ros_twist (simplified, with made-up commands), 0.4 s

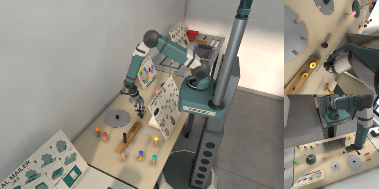R 422 71 115, -23 55 -80, -38 -81 -44, 13, tips 15 32 124, 24 58 126, 7 62 125. Base. Camera 59 1140 1139, 24 -76 -61, -95 -31 1

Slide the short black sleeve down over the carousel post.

twist: {linear: {x: -0.052, y: -0.277, z: 0.075}, angular: {x: 0.32, y: -0.58, z: 0.34}}
gripper: {position: 0.000}
thumb: {thumb_x: 0.000, thumb_y: 0.000, thumb_z: 0.000}
index: {index_x: 0.000, index_y: 0.000, index_z: 0.000}
middle: {middle_x: 0.000, middle_y: 0.000, middle_z: 0.000}
cmd_vel: {linear: {x: 0.000, y: 0.000}, angular: {z: 0.000}}
